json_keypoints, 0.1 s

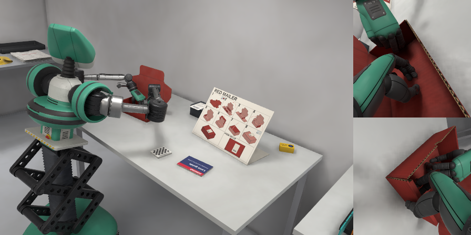R 592 -121 32, 43 -24 -87, -8 95 -30, 4, tips 16 37 123, 24 58 125, 2 54 122, -10 43 56, -22 42 51. L 586 22 16, -2 0 -100, 0 100 0, 15, tips 16 -33 123, 23 -62 124, 6 -63 124, -10 -40 65, -22 -39 59. Base. Camera -775 -1327 858, 73 55 -42, 62 -78 6
{"right": {"points": [540.1, -92.2, 136.7, 592.7, -132.3, 35.9, 590.8, -109.5, 28.6], "thumb": [15.8, 37.2, 123.1], "index": [24.1, 58.4, 124.6], "middle": [2.1, 54.0, 122.4], "ring": [-10.1, 43.1, 55.9], "little": [-22.4, 42.2, 50.9]}, "left": {"points": [588.0, 21.9, 135.9, 586.0, 39.4, 16.0, 586.0, 4.5, 16.0], "thumb": [16.0, -33.0, 122.6], "index": [23.3, -62.5, 123.9], "middle": [6.0, -63.4, 123.8], "ring": [-10.0, -40.0, 64.6], "little": [-21.6, -39.4, 58.8]}, "base": [0.0, 0.0, 0.000]}

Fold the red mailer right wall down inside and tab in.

{"right": {"points": [543.5, -91.6, 134.3, 595.8, -130.3, 32.9, 594.2, -111.4, 26.8], "thumb": [17.9, 64.6, 110.1], "index": [21.0, 43.9, 118.7], "middle": [4.9, 42.7, 116.2], "ring": [-10.2, 43.2, 55.6], "little": [-22.1, 42.3, 50.8]}, "left": {"points": [588.4, 22.7, 119.3, 585.3, 45.5, -0.6, 585.2, 0.8, -0.7], "thumb": [14.8, -27.8, 123.9], "index": [24.0, -66.3, 125.0], "middle": [6.1, -66.5, 125.2], "ring": [-10.0, -39.9, 64.5], "little": [-21.4, -39.5, 58.9]}}
